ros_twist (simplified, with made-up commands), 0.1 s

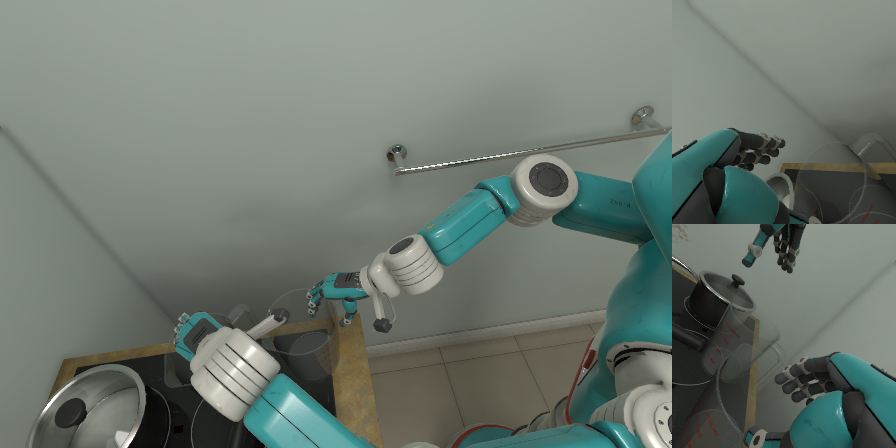R 409 202 184, 16 34 -93, 91 32 28, 36, tips 10 8 82, 14 54 83, 3 54 82, -8 54 80, -19 55 72. L 481 333 247, 29 -13 -95, -96 -6 -29, 63, tips 10 8 81, 14 -69 82, 3 -70 83, -8 -70 80, -19 -69 68. Camera 185 382 687, 48 -49 -73, -78 -62 -10

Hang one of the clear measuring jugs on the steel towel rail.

right_twist: {linear: {x: 0.000, y: 0.009, z: -0.004}, angular: {x: 0.00, y: 0.00, z: 0.00}}
right_gripper: {position: 0.036}
right_thumb: {thumb_x: 0.000, thumb_y: 0.000, thumb_z: 0.000}
right_index: {index_x: 0.000, index_y: 0.000, index_z: 0.000}
right_middle: {middle_x: 0.000, middle_y: 0.000, middle_z: 0.000}
right_ring: {ring_x: 0.000, ring_y: 0.000, ring_z: 0.000}
right_little: {little_x: 0.000, little_y: 0.000, little_z: 0.000}
left_twist: {linear: {x: -0.003, y: -0.002, z: 0.001}, angular: {x: 0.00, y: 0.00, z: 0.00}}
left_gripper: {position: 0.063}
left_thumb: {thumb_x: 0.000, thumb_y: 0.000, thumb_z: 0.000}
left_index: {index_x: 0.000, index_y: 0.000, index_z: 0.000}
left_middle: {middle_x: 0.000, middle_y: 0.000, middle_z: 0.000}
left_ring: {ring_x: 0.000, ring_y: 0.000, ring_z: 0.000}
left_little: {little_x: 0.000, little_y: 0.000, little_z: 0.000}
